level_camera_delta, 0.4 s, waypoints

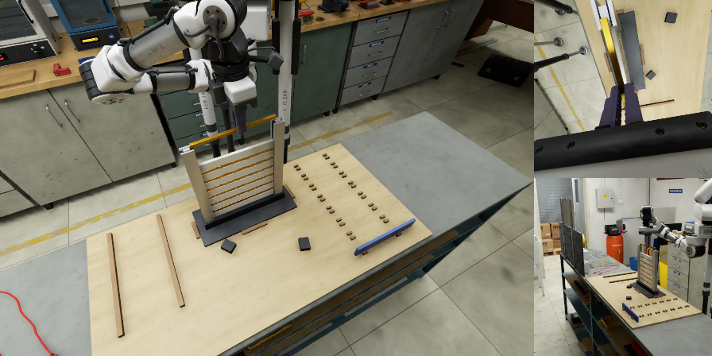R -65 360 469, 3 100 2, 45 1 -89, 7. Base. Camera 695, -1 75 66, 100 2 0

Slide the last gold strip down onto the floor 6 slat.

R497515499500500500493 B500500500
